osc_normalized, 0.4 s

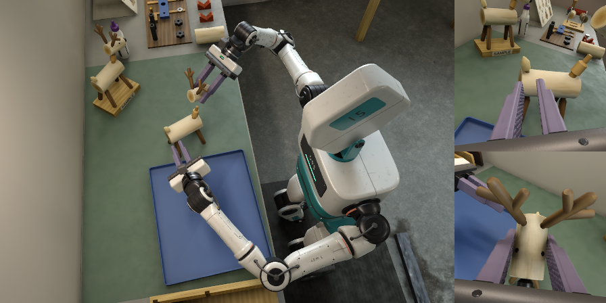R 449 -333 265, 74 39 -55, 44 -90 -5, 43. L 554 -191 189, 14 -92 -36, -91 -27 33, 19. Base. Camera 510 427 1324, -9 -44 -89, -97 23 -1

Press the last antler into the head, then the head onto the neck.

[-0.030, 0.009, -0.152, -0.084, 0.055, -0.156, 0.48, 0.038, -0.067, -0.085, -0.003, 0.094, 0.130, 0.70, 0.000, 0.000, 0.000]
